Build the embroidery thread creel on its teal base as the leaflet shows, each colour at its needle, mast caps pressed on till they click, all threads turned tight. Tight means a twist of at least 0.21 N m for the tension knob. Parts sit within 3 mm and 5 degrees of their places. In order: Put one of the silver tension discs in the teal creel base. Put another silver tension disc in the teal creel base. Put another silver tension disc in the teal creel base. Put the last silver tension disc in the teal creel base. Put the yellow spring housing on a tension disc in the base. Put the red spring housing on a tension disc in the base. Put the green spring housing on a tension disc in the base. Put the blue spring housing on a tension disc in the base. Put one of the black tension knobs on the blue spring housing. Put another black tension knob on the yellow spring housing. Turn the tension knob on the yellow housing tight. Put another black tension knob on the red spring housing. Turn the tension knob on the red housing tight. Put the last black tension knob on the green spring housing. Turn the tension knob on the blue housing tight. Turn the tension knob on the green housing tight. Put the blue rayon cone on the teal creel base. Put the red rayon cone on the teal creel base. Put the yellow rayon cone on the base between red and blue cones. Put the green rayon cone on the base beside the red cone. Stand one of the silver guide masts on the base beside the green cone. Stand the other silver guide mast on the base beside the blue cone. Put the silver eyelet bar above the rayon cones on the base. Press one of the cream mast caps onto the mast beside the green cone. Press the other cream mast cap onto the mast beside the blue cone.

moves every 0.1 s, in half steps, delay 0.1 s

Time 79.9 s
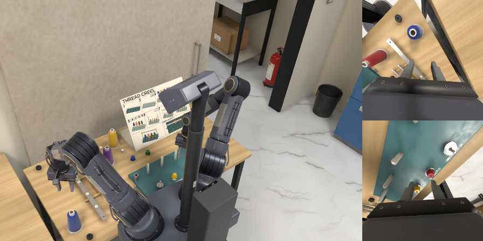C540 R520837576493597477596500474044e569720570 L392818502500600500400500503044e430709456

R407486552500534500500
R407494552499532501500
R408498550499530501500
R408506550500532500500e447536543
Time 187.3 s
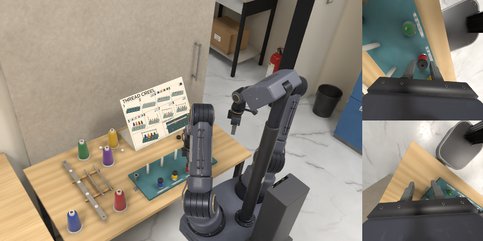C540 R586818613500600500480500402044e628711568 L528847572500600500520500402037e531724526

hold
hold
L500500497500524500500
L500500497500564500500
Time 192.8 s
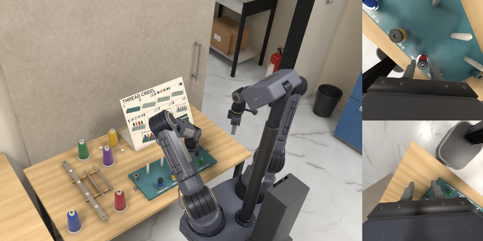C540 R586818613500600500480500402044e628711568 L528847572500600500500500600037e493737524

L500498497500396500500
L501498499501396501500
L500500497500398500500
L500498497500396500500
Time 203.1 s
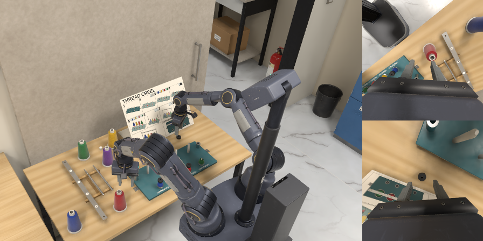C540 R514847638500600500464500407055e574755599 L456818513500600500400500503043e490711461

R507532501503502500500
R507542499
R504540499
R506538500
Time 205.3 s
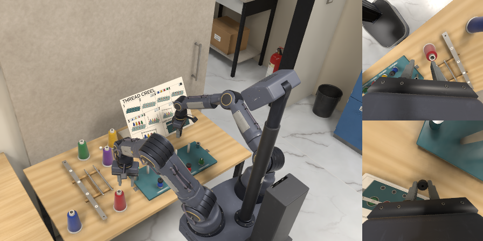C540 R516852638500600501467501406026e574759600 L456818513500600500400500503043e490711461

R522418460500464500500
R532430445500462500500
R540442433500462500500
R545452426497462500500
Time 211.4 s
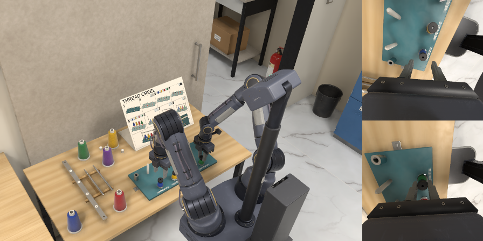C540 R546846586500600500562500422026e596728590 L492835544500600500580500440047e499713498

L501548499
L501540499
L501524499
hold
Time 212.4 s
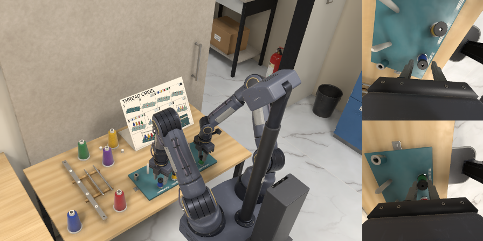C540 R546846586500600500562500422026e596728590 L493846544500600500584500446047e497719507

hold
L501500499
hold
L501500499500500500465
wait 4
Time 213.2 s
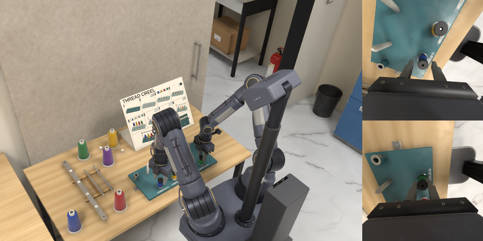C540 R546846586500600500562500422026e596728590 L492846544500600500584500446045e497719506

hold
hold
hold
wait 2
R501502501500532500500 L500498500500544500500
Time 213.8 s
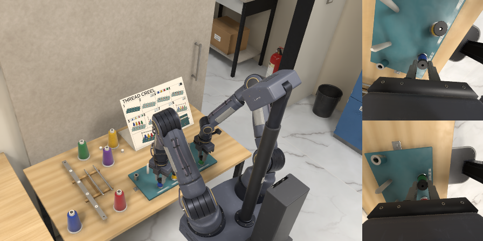C540 R546846586500600500562500422026e596728590 L493846544500600500584500446027e497719506

R501502501500566500500 L500498500500588500500
R501502501500580500500 L500498500501604499500
R501502501500584500500 L500498500501606499500
R501502501500584500500 L501498501500608500500e460516481
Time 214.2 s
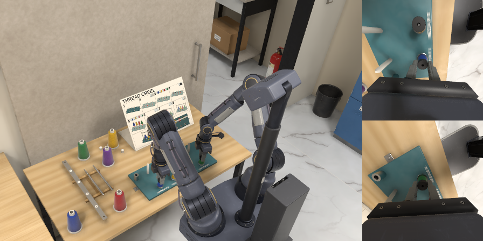C540 R546846586500600500522500402026e594726588 L493846544500600500538500408027e492720504

R501502501500584500500 L501498501500608500500
R501502501500584500500 L501500501501608499500
R501502501500584500500 L503500500500608500500
R501502501500584500500 L503500500500608500500
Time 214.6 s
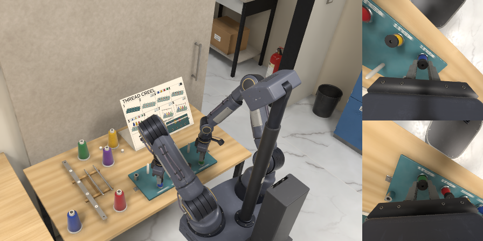C540 R546846586500600500462500407026e590723584 L493846544500600499461500408027e485723500

R501502501500584500500 L503500500501606499500
R501502501500584500500e481494485 L503500500500606500500e466520483
R501502501500584500500 L503500500500608500500
R501502501500584500500 L503500497500608500500
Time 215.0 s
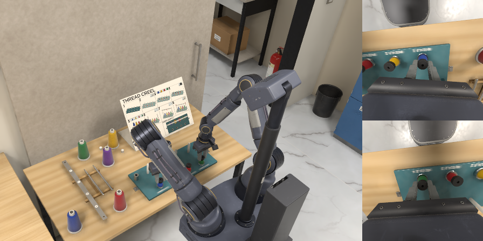C540 R546846586500600499416500446026e587721579 L493846544500600500407500464027e479727497

R501500501500582500500 L503500497500606500500
R501500501500582500500 L503500497500606500500
R501500501500582500500 L503500497500604500500
R500500500500582500500 L503500497500604500500e473524485
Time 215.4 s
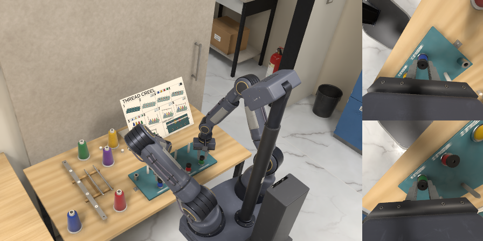C540 R546846586500600499400500504026e582719575 L493846544500600500409500541027e473731494

R500500500500584500500 L501500496500606500500
R500500500500584500500 L501500496500606500500
R500500500500582500500 L500500497500608500500
R501500501500582500500e480500483 L500500497500608500500
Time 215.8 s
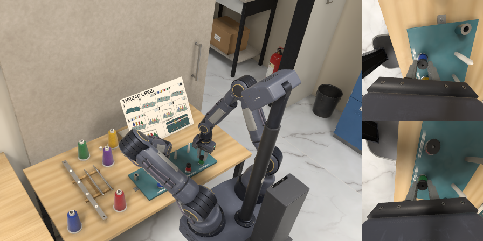C540 R546847586500600500420500560026e578718569 L493846544500600500465500594027e468735492

R500500500500582500500 L500500497500606500500
R500500500500582500500 L500500497500606500500e479524487
R500500500500582500500 L500500497500606500500
R500500500500584500500 L500500497500608500500
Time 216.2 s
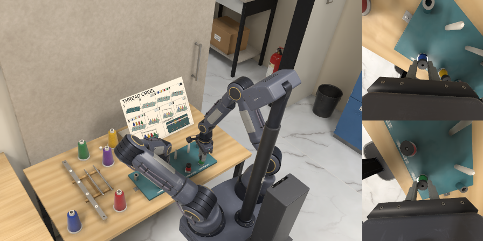C540 R546847586500600500469500595026e573718565 L493846544500600500543500590027e464740489

R500500500500582500500 L499500499500604500500
R500500500500582500500 L499500499500606500500e482526490
R500500500500580500500 L499500499500606500500
R500500500500580500500 L499500499500606500500
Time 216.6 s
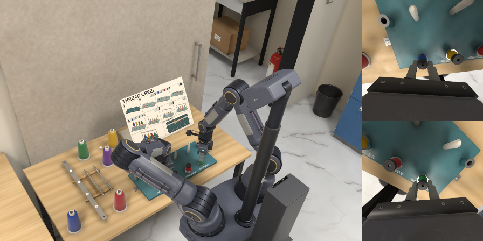C540 R546847586500600500529500596026e568718559 L493846544500600500594500534027e461744487

R500500500500576500500e460512455 L499500499500600500500
R500500500500548500500 L499500499500560500500
L499500499500524500500
hold
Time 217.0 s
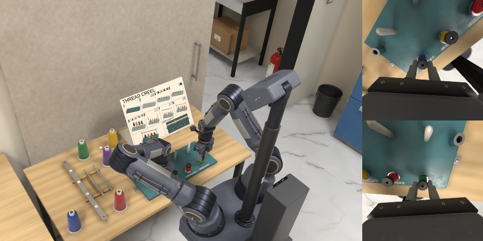C540 R546847586500600500567500574026e562719552 L493846544501600500597499477027e459748486

hold
R500500500500500500511 L500500500500498500510
hold
hold
hold
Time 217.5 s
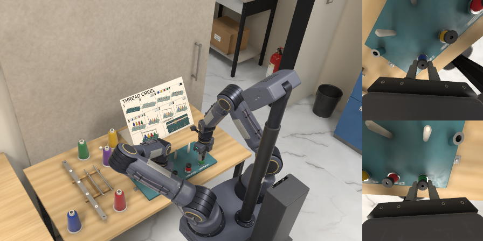C540 R546847586500600500567500574026e562719551 L493846544501600500597499476028e459748486

hold
hold
hold
L501498499
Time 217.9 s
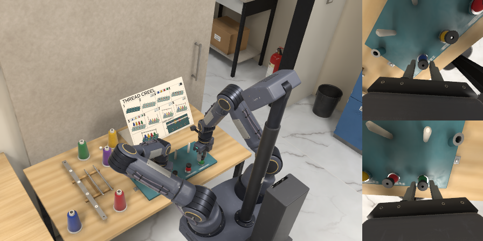C540 R545847586500600500567500574037e562720551 L492847544501600500597499477037e459748486

R503498497500492500500 L501498499501492501500
R501498499500456500500 L501498499501458501500
R503498500500418500500 L503498500500424500500e506492506
R503498500500398500500 L503498500500406500500
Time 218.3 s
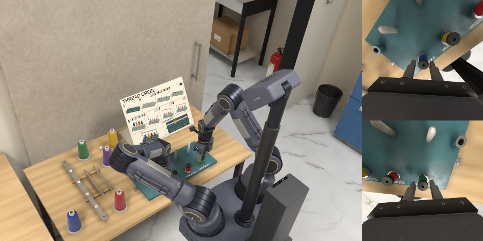C540 R545847586500600500557500582037e563719552 L492847544500600501599500489037e459747486

R501500499500396500500 L503500500500402500500
R501500499500394500500 L501500499500400500500
R501498499499394501500 L501498499500402500500e511486508
R501498499499396501500 L503498500500402500500
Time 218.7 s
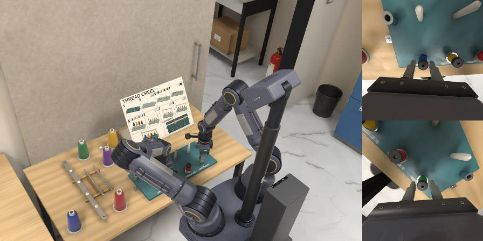C540 R545847586500600500483500599037e569718559 L492847544500600500582500557037e462743488

R503498500500396500500 L503498500500402500500
R503500500500396500500 L501498499500402500500
R501500499500396500500 L501498499500402500500
R501498499500396500500 L501500499500402500500e513486510
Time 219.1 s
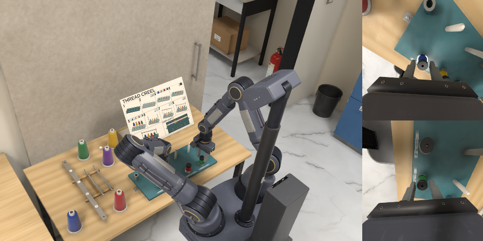C540 R546847586500600500418500557037e575718566 L492847544500600500522500597037e465739489

R501498499500398500500 L501500499500404500500
R501498499500398500500 L501498499500402500500
R501500499500396500500 L503498500500400500500
R501500499500394500500 L503498500500400500500
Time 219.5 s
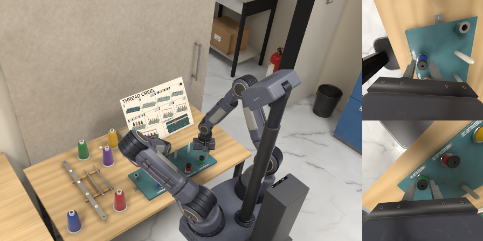C540 R545847586500600500401500484037e580719572 L492847544500600500452500588037e468735492

R501500499500396500500 L501498499500402500500e514488511
R501498499500396500500e530514535 L501498499500402500500
R501498499500394500500 L501500499500402500500
R503498500500394500500 L501500499500402500500
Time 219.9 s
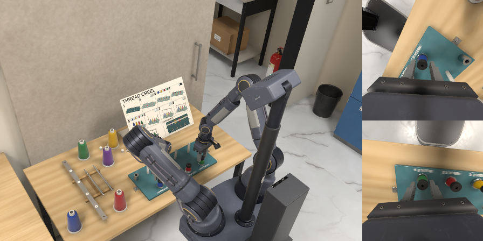C540 R545847586500600500441500419037e586721579 L492847544500600500405500533037e472731494

R503500500500394500500 L501498499500400500500
R501500499500396500500 L501498499500402500500
R500500497500394500500 L501498499500400500500
R501498499500396500500 L501498499500402500500
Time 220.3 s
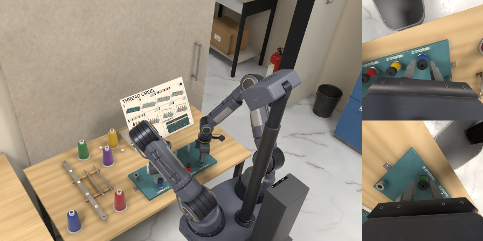C540 R546847586500600500516500401037e591724585 L492847544500600500408500461037e478727497

R501498499500394500500 L501498499500400500500e521488513
R501500499500394500500 L501500499500400500500
R500500497500394500500 L501500499500400500500
R501498499500396500500 L501498499500402500500
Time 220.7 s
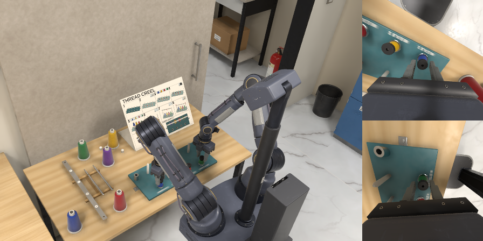C540 R546847586500600500581500442037e596728590 L492847544500600499458500409037e483724500

R501498499500402500500 L501498499501410501500
R501500499500436500500 L501498499501442501500
L501498499500480500500
hold
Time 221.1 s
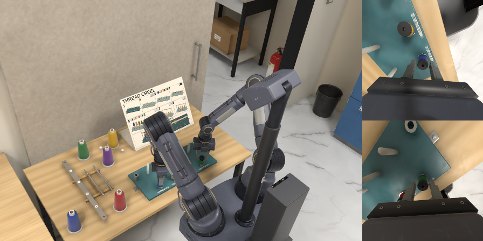C540 R546847587500600500600500503037e599731593 L493847544500600500518500402037e489721503

R500498497500500500475 L500500497500500500475
hold
hold
hold
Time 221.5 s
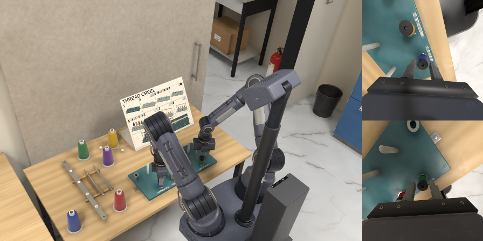C540 R546847586501600500600499505037e599731593 L493847544500600500520500402037e489721503

hold
hold
R501498499501508501500 L501500499500508500500
R501498499501544501500 L501500499500542500500e479510490
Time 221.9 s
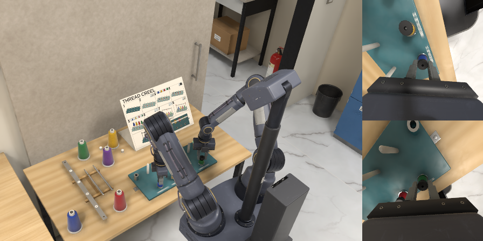C540 R546847586501600500600499505027e599731593 L493847544500600500519500402027e489721503

R501498499500584500500 L501500499501578499500
R500498497500600500500 L501500499501594499500
R499498499500604500500 L501500499500596500500
R499498499500606500500 L501500499500600500500
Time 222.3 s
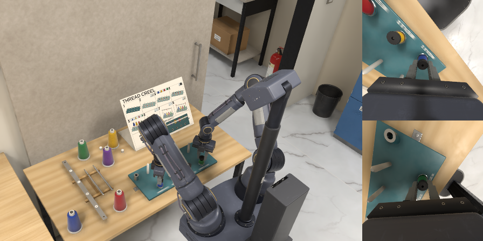C540 R546847586501600500590500455027e596728590 L493847544500600500472500404027e484724500

R499500499501606501500e481486482 L501500499500600500500
R499498499501604501500 L501500499500598500500
R499498499500608500500 L501500499500600500500
R499498499500606500500 L501500499500598500500e470520485
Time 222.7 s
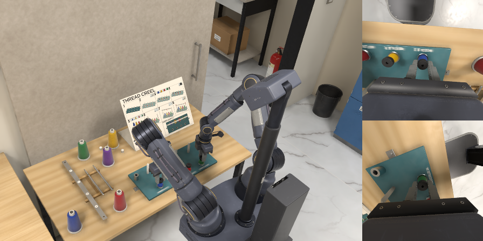C540 R546847586501600500532500405027e592725586 L493847544500600500415500448027e479727497

R497498500500606500500 L500500497500600500500
R499500501500604500500 L500500497500598500500
R499500501500606500500 L500500497500598500500
R499500501500608500500 L500500497500600500500
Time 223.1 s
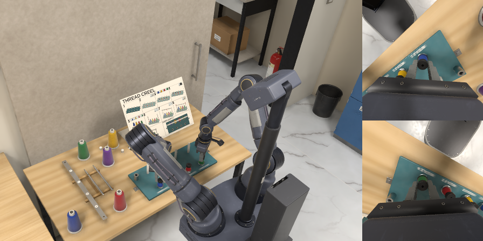C540 R546847586500600499456500410027e587722581 L493847544500600500402500518027e473731495

R499498501500606500500 L500500497500598500500
R499500501501606499500 L500500497500598500500e476522487
R499500501501604499500 L500500497500598500500
R500500503503606500500 L500500497500600500500
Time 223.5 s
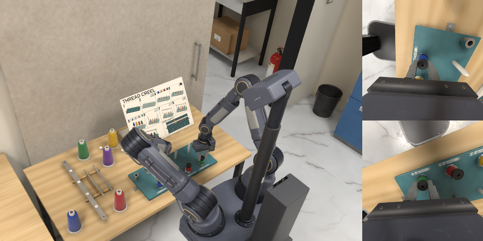C540 R546847586500600499405500468027e582720574 L493847544500600500439500579027e469735492

R500500503501608499500 L500500497500600500500
R500500503501604499500 L499500499500598500500e480522489
R500500503501606499500 L499500499500600500500
R501500501501606499500e474500472 L499500499500600500500
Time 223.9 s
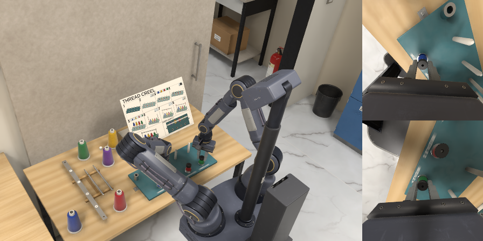C540 R546847586500600499410500544027e576718568 L493847544500600500507500600027e465739490

R501500501501608499500 L499500499500600500500
R501498501501606499500 L500500500500598500500
R501498501501606499500 L500500500500598500500e483522492
R501498501500604500500 L500500500501596501500
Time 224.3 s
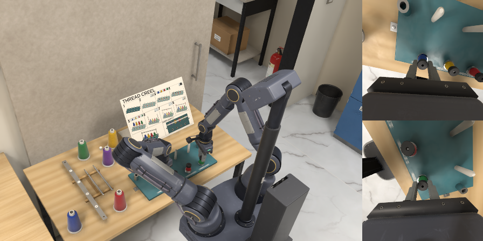C540 R545847586499600500469500595027e571718562 L493847544500600500573500568027e462743488

R501500501500604500500 L500500500501598501500
R503500500500604500500 L500500500500600500500e487522493
R503500500500596500500 L500500500500592500500
R501498499499562499500 L500498500501558501500
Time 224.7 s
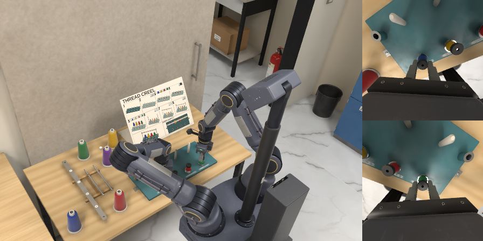C540 R545847586499600500544500590027e564719554 L493847544501600500600499503027e459747486

R501498499500524500500
R501498499500504500500 L500498500500504500500
hold
hold
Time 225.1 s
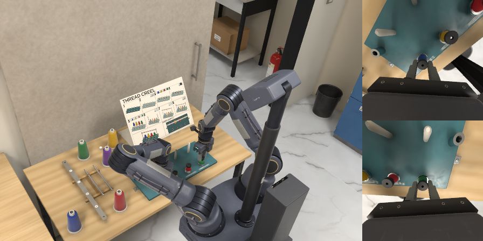C540 R545847586500600500567500574027e562720551 L493847544501600500597499477027e458748486

R501498499500500500510 L500498500500498500510
hold
hold
hold
hold
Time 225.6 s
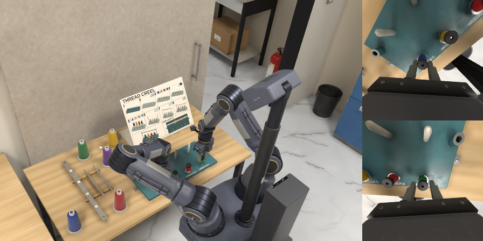C540 R545847586500600500567500574037e562720551 L493847544500600500597500477032e458748486

R503500500
R503500500500492500500 L504500499501494501500
R501500499500456500500 L504500499501460501500
R501498499500418500500 L503498500500422500500e506490506
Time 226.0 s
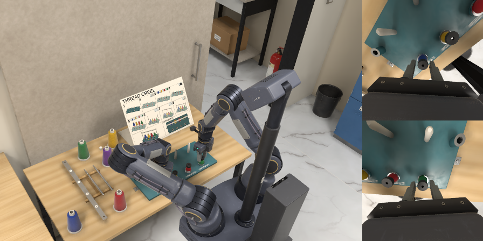C540 R545847586500600500563500578037e562720551 L493847544500600500598500482037e459748486

R503498500500398500500 L503498500500404500500
R503500500500394500500 L503498500500402500500
R501500499500394500500 L501498499500400500500
R501498499500394500500 L501498499500400500500e510486507
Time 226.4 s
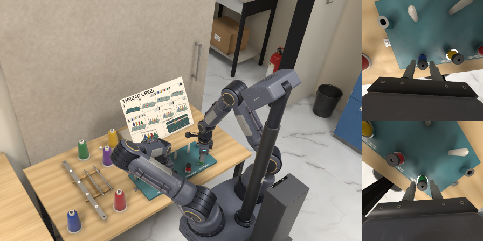C540 R545847586500600500493500600037e567718558 L493847544500600500587500549037e461745487

R503498500500394500500 L501500499500400500500
R501498499499396501500 L501500499500402500500
R501500499499396501500 L503498500500402500500
R503500500500398500500 L503498500500404500500
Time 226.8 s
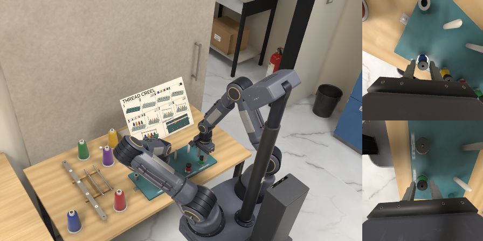C540 R545847586500600500425500566037e573718565 L492847544500600500531500595037e463741489

R501498499500394500500 L501498499500400500500e514486508
R501498499500394500500 L501498499500400500500
R501498499500398500500 L501498499500402500500
R501498499500394500500 L501498499500400500500
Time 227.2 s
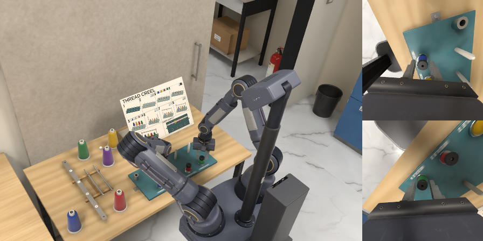C540 R545847586500600500401500483037e580719572 L493847544500600500451500587037e468736492

R503500500500396500500 L501498499500404500500
R501500499500396500500 L501500499500402500500e514486511
R501500499500396500500 L501500499500402500500
R501498499500394500500 L501498499500400500500
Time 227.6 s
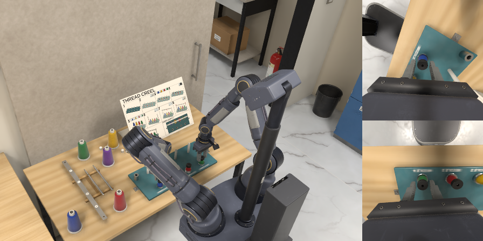C540 R545847586500600500434500424037e584720577 L493847544500600500409500541037e471733493

R501498499500396500500 L501498499500402500500
R501498499500396500500 L501498499500402500500
R501500499500396500500 L501498499500402500500
R501500499500394500500e526520531 L501498499500400500500e520488511
